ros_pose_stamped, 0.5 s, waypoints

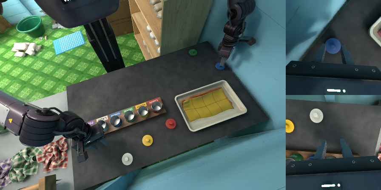R 531 -185 119, 26 2 -96, 7 -100 0, 36. L 370 605 58, 21 13 -97, 52 -86 0, 39. Base. Camera 654 14 693, -41 10 -91, 40 91 -8
right_pose: {position: {x: 0.5310, y: -0.1852, z: 0.1194}, orientation: {x: -0.990, y: -0.036, z: -0.134, w: 0.003}}
right_gripper: {position: 0.0365}
left_pose: {position: {x: 0.3696, y: 0.6050, z: 0.0584}, orientation: {x: -0.956, y: -0.266, z: -0.121, w: 0.036}}
left_gripper: {position: 0.0394}
base: {forward: 0.0000, left: 0.0000, turn_left: 0.000}

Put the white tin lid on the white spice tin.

right_pose: {position: {x: 0.6230, y: -0.1158, z: 0.0515}, orientation: {x: -0.989, y: -0.075, z: -0.124, w: 0.006}}
left_pose: {position: {x: 0.3699, y: 0.6052, z: 0.0580}, orientation: {x: -0.956, y: -0.266, z: -0.121, w: 0.036}}
